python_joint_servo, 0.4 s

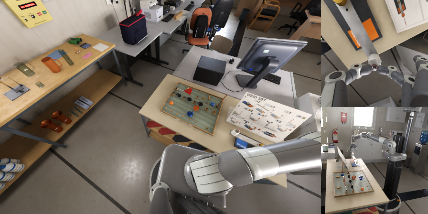R joints 63 74 -21 40 0 81 -55, 328 -711 135, 2 0 -100, 70 -72 1, 13, tips 0 -19 158, 30 110 168, 0 17 160, -30 110 168. Torso joints 869. Base. Camera 7 174 924, 52 14 -85, 25 -97 0
arm.servo_j([1.094, 1.297, -0.364, 0.697, -0.005, 1.407, -0.954])
arm.gripper.move(0.013)
arm.move_thumb(0.000, -0.019, 0.158)
arm.move_index(0.030, 0.110, 0.168)
arm.move_middle(0.000, 0.017, 0.160)
arm.move_ring(-0.030, 0.110, 0.168)
torso.move(0.869)
base.move(0.000, 0.000, 0.000)

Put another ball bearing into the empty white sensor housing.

arm.servo_j([1.095, 1.307, -0.362, 0.693, -0.001, 1.400, -0.950])
arm.gripper.move(0.000)
arm.move_thumb(0.000, -0.017, 0.157)
arm.move_middle(0.000, 0.014, 0.159)
